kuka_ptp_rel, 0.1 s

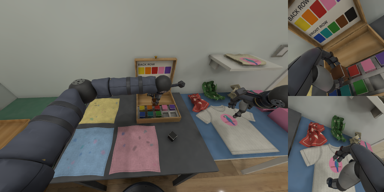R joints 118 85 -116 116 -116 66 -127, 498 -431 972, 0 0 -100, 96 -29 0, 51, tips 14 14 124, 24 80 125, 6 81 125, -9 40 66, -22 39 59. L joints 87 10 -89 90 50 -94 94, 575 -26 942, 0 0 -100, -96 -27 0, 31, tips 15 -23 124, 24 -70 125, 7 -70 125, -10 -42 56, -21 -42 51. Torso joints 650. Base. Head 5 42. Camera 134 7 1369, 74 7 -67, 9 -100 0

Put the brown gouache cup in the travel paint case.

R: PTP_REL {A1 -0.03, A2 -0.02, A3 -0.02, A4 -0.08, A5 0.02, A6 -0.06, A7 -0.03}
R: GRIP(51.5)
L: PTP_REL {A1 -0.33, A2 -2.51, A3 0.02, A4 -1.21, A5 -0.43, A6 0.08, A7 -0.19}
L: GRIP(16.4)
